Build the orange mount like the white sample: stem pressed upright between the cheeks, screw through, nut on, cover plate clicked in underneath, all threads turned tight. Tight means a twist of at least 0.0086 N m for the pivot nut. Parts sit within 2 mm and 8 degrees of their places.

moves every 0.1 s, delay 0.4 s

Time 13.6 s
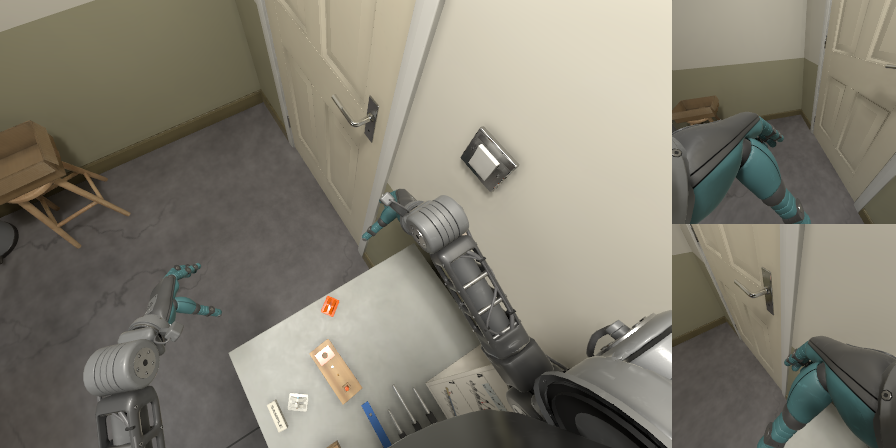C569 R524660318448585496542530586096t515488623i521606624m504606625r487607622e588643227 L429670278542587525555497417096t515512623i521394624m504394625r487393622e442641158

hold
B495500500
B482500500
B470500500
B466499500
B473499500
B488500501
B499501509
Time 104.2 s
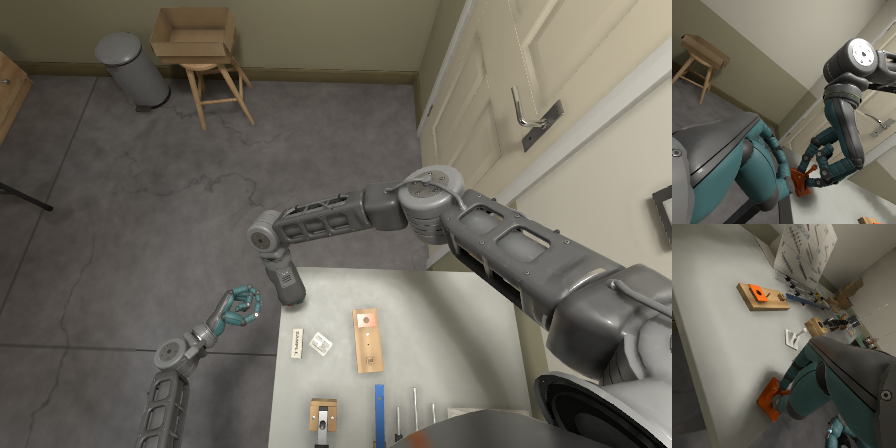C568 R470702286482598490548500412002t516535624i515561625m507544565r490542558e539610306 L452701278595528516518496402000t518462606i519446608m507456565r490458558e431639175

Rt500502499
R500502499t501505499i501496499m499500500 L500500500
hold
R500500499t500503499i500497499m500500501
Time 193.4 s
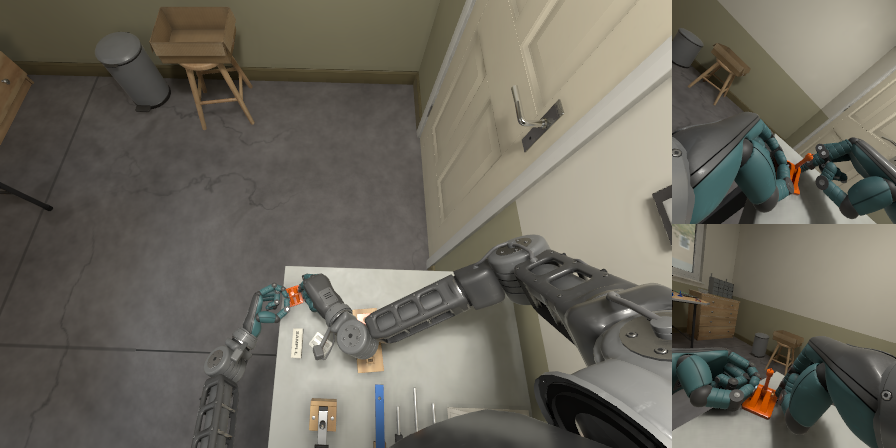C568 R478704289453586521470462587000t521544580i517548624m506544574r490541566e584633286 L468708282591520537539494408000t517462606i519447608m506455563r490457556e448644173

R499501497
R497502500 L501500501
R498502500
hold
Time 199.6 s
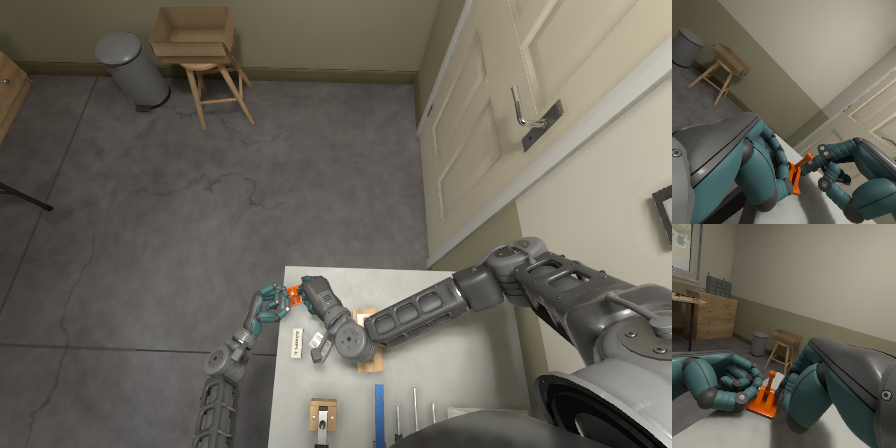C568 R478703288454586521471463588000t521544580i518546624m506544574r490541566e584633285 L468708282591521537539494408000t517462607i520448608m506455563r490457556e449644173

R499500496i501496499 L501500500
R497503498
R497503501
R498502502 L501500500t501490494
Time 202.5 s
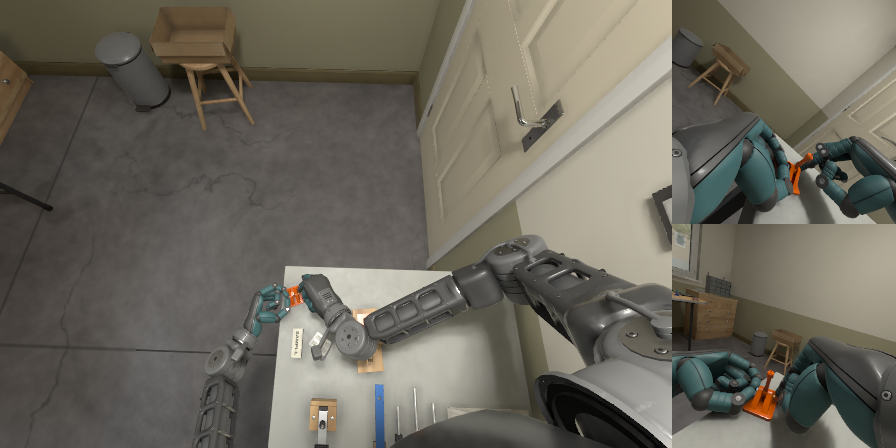C568 R478704289454586521471463588000t521544580i517548625m506544574r490541566e583633286 L468708282591521537539494408000t517462607i520448608m506455563r490457556e449644173

hold
hold
Lt502491495i498508494r500500499
Lt502495497i497505496m500499499
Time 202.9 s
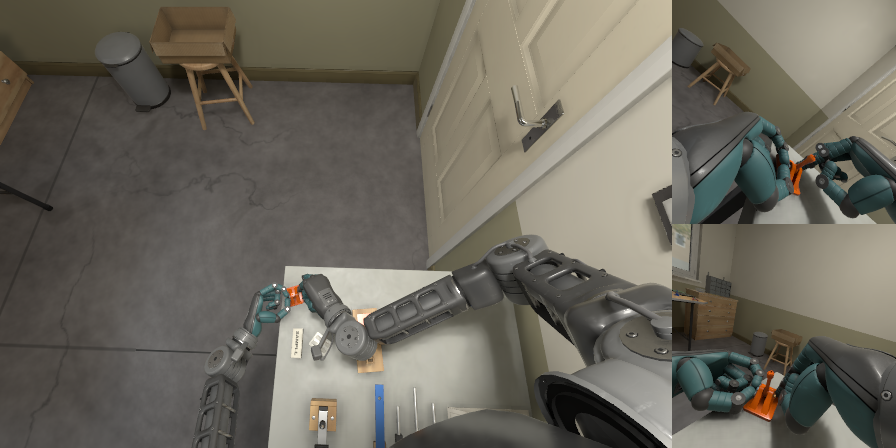C568 R478704289454586521471463588000t521544580i517548625m506544574r490541566e583633286 L468708282591521537539494408000t517462607i523448608m506455563r490457556e449644173

Lt502497498i497502498m500500501r500501501
Lt501497498m500501502r500501503
Lm500501504r500501503
Li500502499r500501503
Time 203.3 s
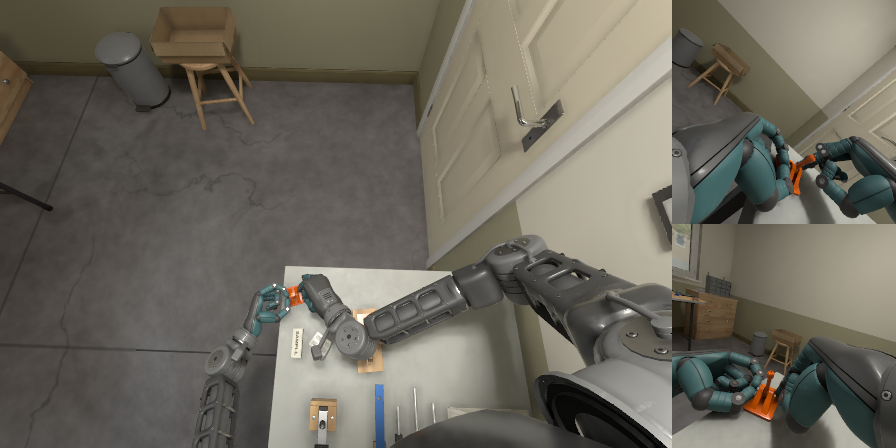C568 R478704289454586521471463588000t521544580i517548625m506544574r490541566e583633286 L468708282591521537539494408000t517462607i522448608m506455563r490457556e449644173

hold
hold
hold
hold
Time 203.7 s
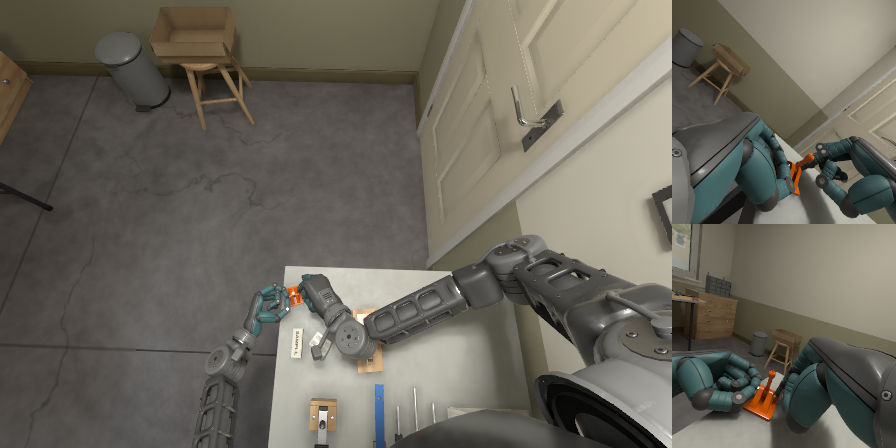C568 R478704289454586521471463588000t521544580i517548625m506544574r490541566e583633286 L468708282591521537539494408000t518462606i519447608m506456566r490458558e449644173

R501499500500497502500
R502499500501494504500 Lt500498499m500500502r500500501
R503498500501490506500
R502497499501488507500
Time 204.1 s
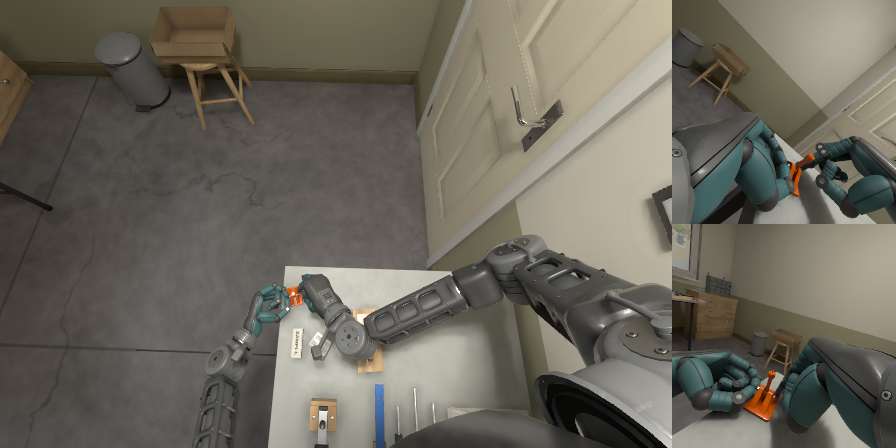C568 R478704289454586521471463588000t521544580i517548625m506544574r490541566e583633286 L468708282591521537539494408000t518462606i519447608m506456567r490459560e449644173

R502497500501487507500
R501497499501487508500
R500498498501487508500
R499498497501488508500
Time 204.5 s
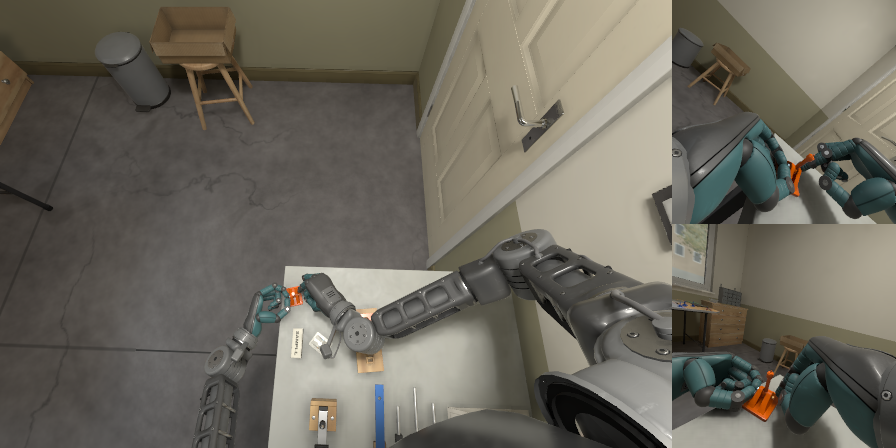C568 R478703289446583517464460584000t521544580i517548625m506544574r490541566e586631288 L468708282591521537539494408000t518462606i519447608m506456568r490459561e449644173

R498499497500489507500
R498500497500491505500
R498501499500495503500
R498502499
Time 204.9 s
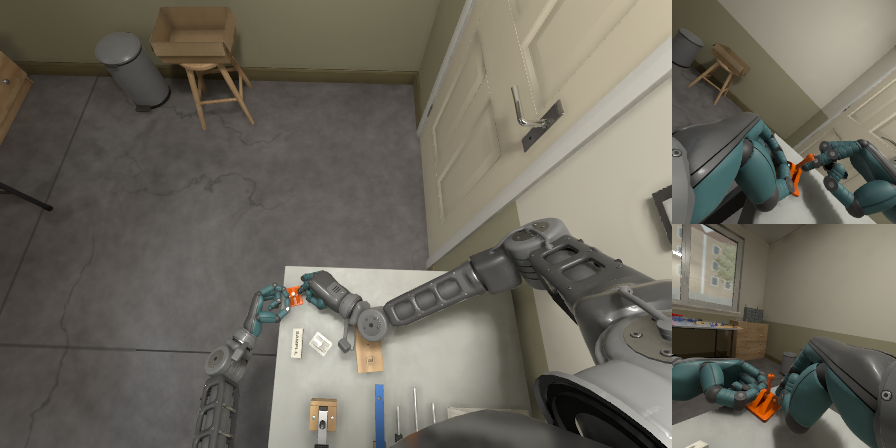C568 R478701288435576507454454576000t521544580i517548625m506544574r490541566e590628291 L469708282591520537539494408000t518462606i519447608m506456568r490459561e449644173

R499503499
R500504499
R500504500
R500504500
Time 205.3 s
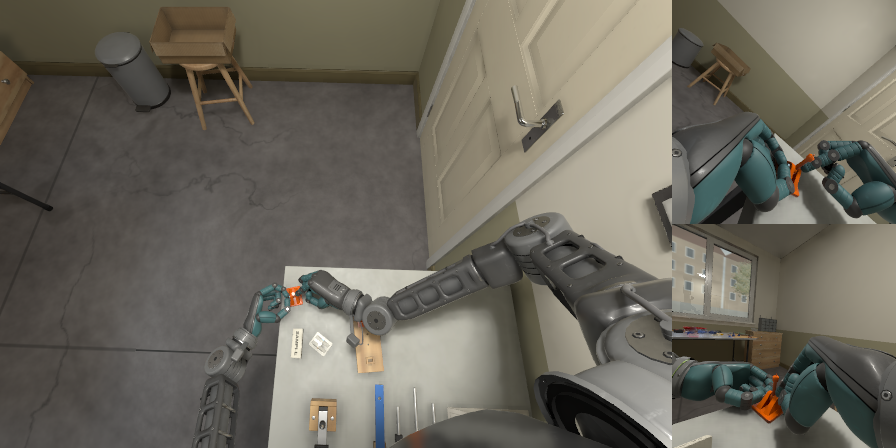C568 R477701287430571500450450571000t521544580i517548625m506544574r490541566e590626293 L469708282591520537539494408000t518462606i519447608m506456568r490459561e449644173

hold
Ri500499500
hold
hold
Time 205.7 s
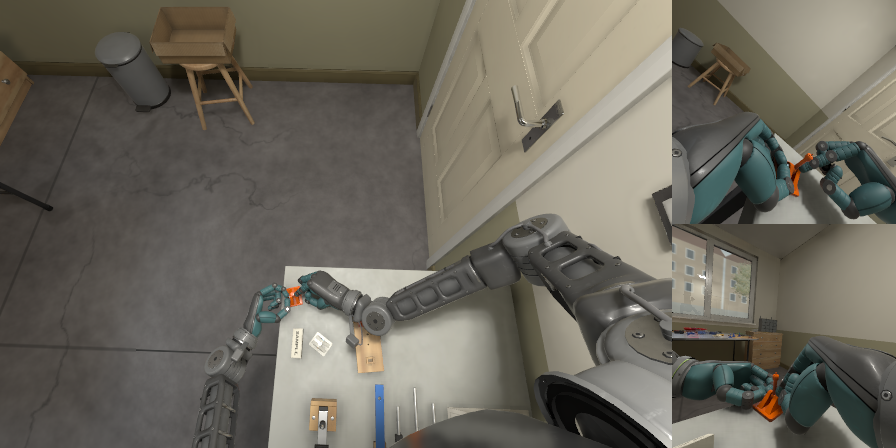C568 R476702287429571500450450571000t521544580i517549625m506544574r490541566e589627293 L468708282591521537539494408000t518462606i519447608m506456568r490459561e449644173

Ri500499500 L500499500500502500500
L500499500500504500500
L500499501500506500500
L500500501500507500500
L500499501500507500500
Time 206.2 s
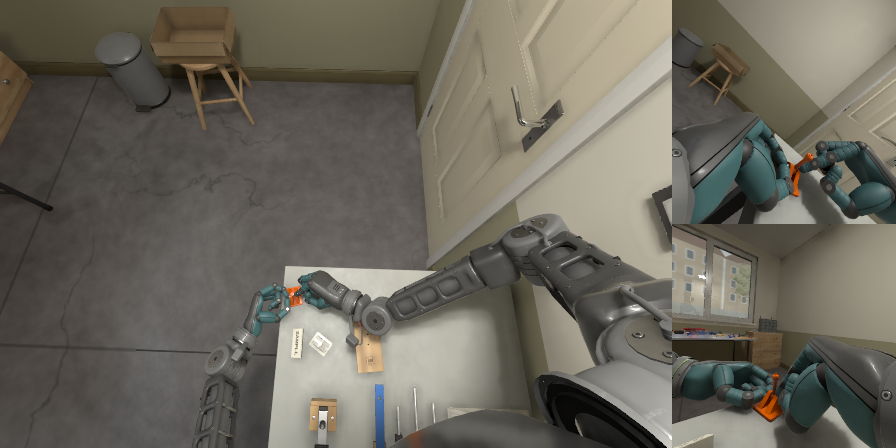C568 R476702287429571500450450571000t521544580i517548625m506544574r490541566e589627293 L469708282591520536538494408000t518462606i519447608m506456568r490459561e449644173

L500499500500507500500
L500499500500506500500
Ri500498499 L500500500500504501500
hold
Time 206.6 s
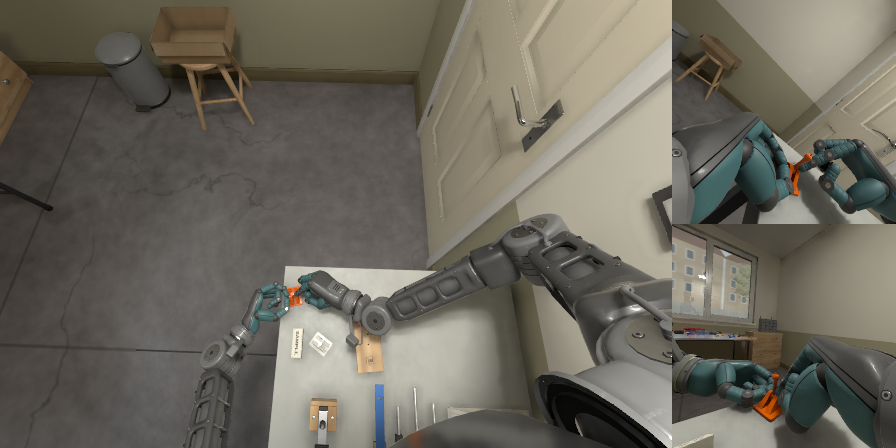C568 R476702287429571500450450571000t521544580i517548625m506544574r490541566e589627293 L468707282594520528530495405000t518462606i519447608m506456568r490459561e446644176

Ri500497499 L501500500500501500500
Ri500498500
Ri501497499
Ri500499499
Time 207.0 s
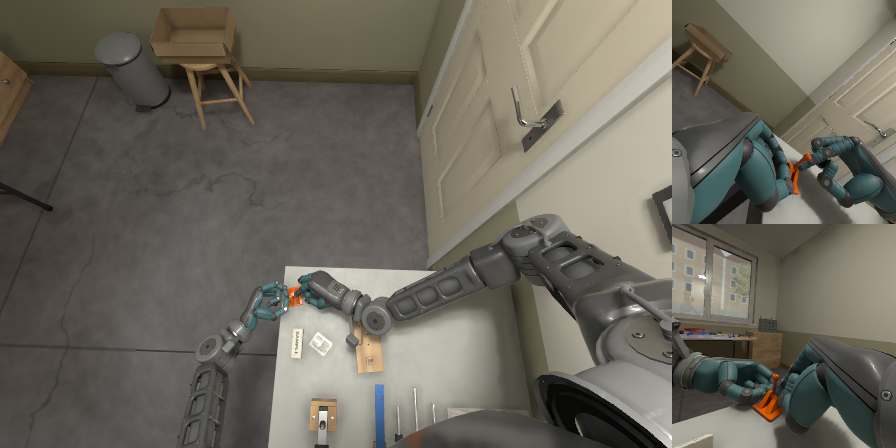C568 R476702287429571500450450571000t521544580i517548624m506544574r490541566e589627293 L468707282595521521523495403000t518463606i519447608m506456568r490459561e443643180

hold
Ri500501500
Ri500501500
L502500500t500499499i501503498
hold
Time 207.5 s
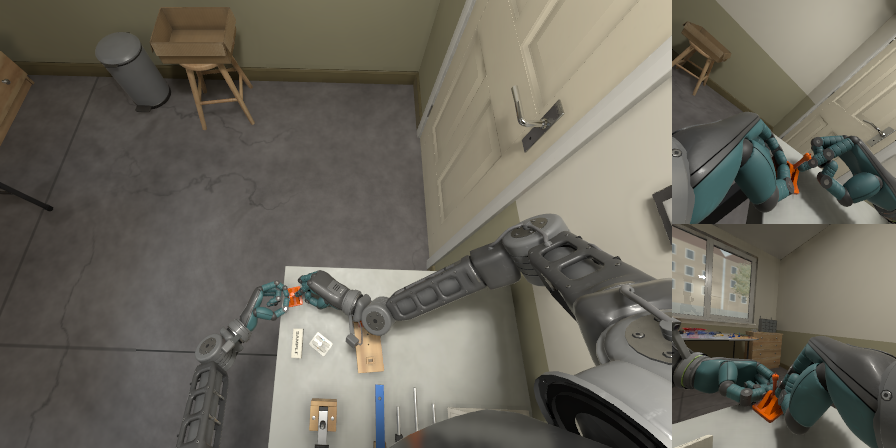C568 R476702287429571500450450571000t521544580i518547624m506544574r490541566e589627293 L468707282596521521522495403000t518463606i519447608m506456568r490459561e443643180

hold
hold
Ri499502501
Lt500497499
Lt500495498i500505497m500500499r500500499
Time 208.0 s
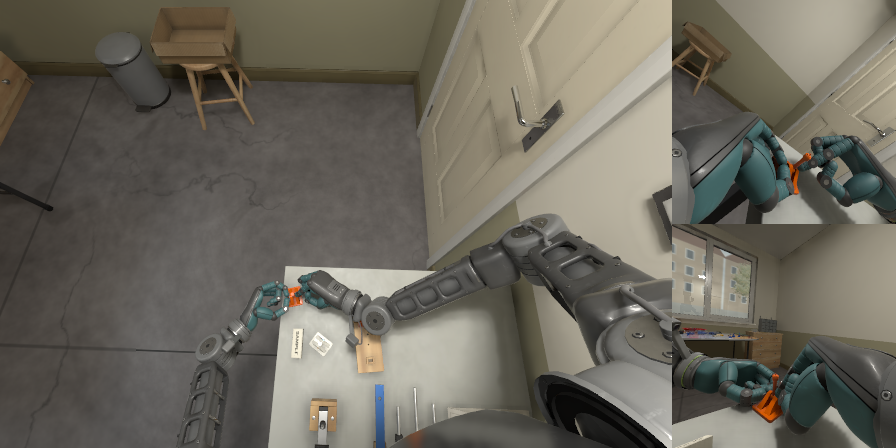C568 R476702287429571500450450571000t521544580i518546624m506544574r490541566e589627293 L469707282596521521522495403000t517463606i519447608m506456568r490459561e443643180

Lm500500497r500499497
hold
L500501500m500500497r500499497
Lm500499497
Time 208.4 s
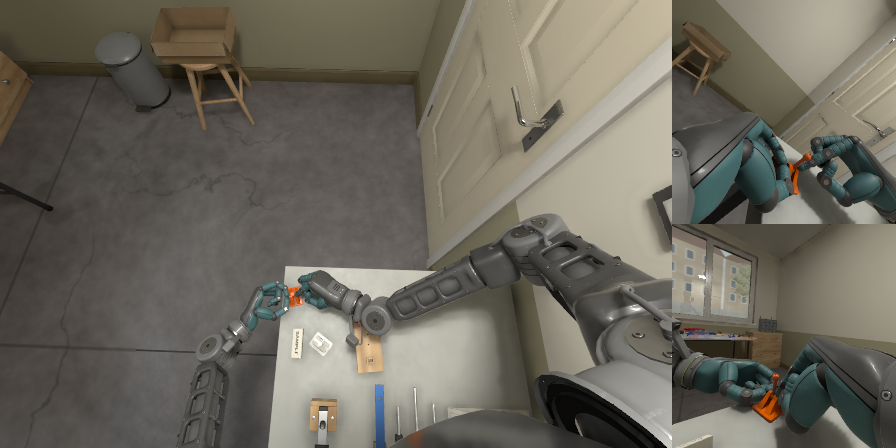C568 R476702287429571500450450571000t521544580i517548624m506544574r490541566e589627293 L469707282596521521522495403000t517463606i519447607m506456568r490459561e443643180

hold
hold
hold
hold
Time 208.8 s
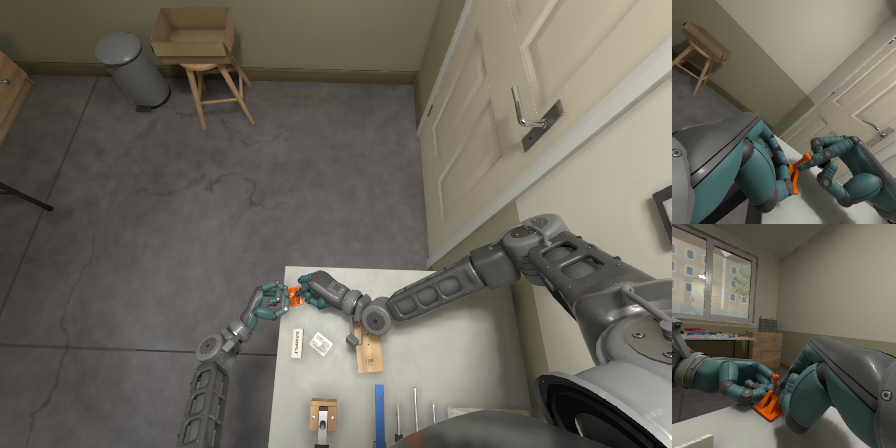C568 R476702287429571500450450571000t521544580i517548625m506544574r490541566e589627293 L469707282596521521522495403000t517463606i519447607m507456565r490457558e443643180

hold
L500501499
hold
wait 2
R501501499500503499500
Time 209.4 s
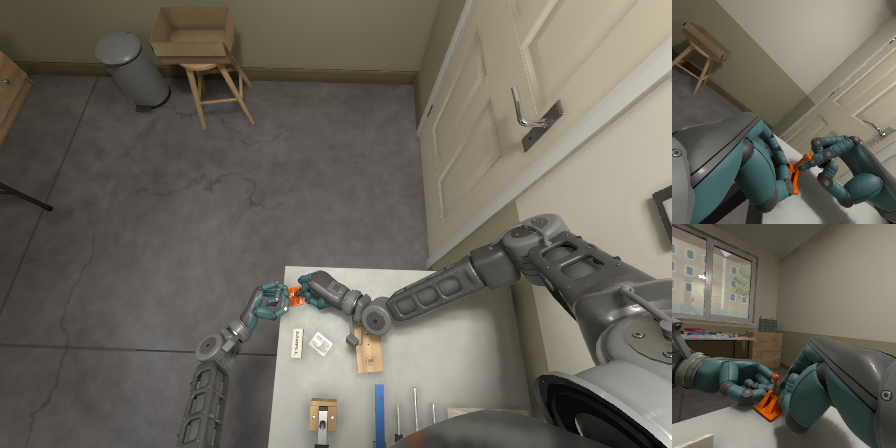C568 R476702287429571500450450571000t521544580i517548625m506544574r490541566e589627293 L469707282596521521522495403000t517463606i519447607m507455563r490457557e443643180

R502498498500506499500e499502497
R502497499
R502497501 Lt502494497i501504498r500500499
R503498504
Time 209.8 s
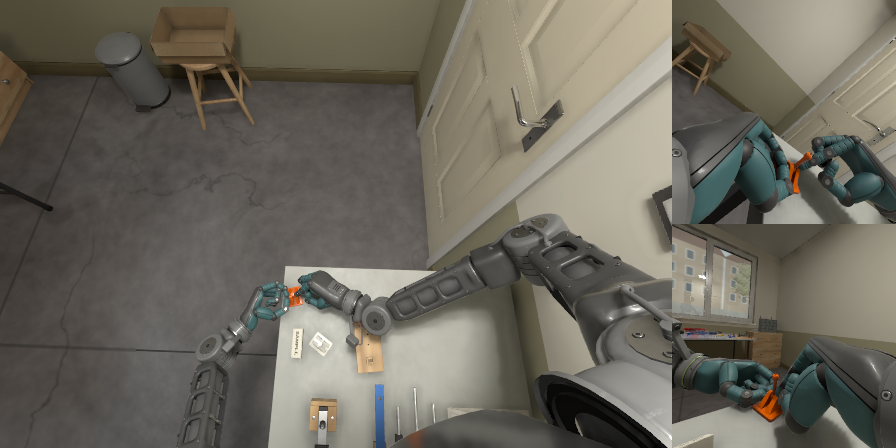C568 R476702287429571500450450571000t521544580i517548625m506544574r490541566e589627293 L469708282596521521522495403000t517463606i519448607m507455563r490457557e443643180

R504500505
R504503505
R503505505
R501505504
